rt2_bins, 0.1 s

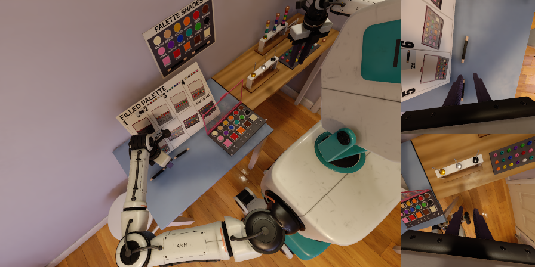R 399 -340 231, 0 0 -100, -41 -91 0, 30. L 460 352 71, 1 -4 -100, -96 -27 0, 30. Base. Camera 115 289 857, 41 -16 -90, -60 -79 -13

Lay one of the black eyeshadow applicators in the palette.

0 128 128 128 128 128 128 196 131 145 126 128 129 114 195 128 128 128
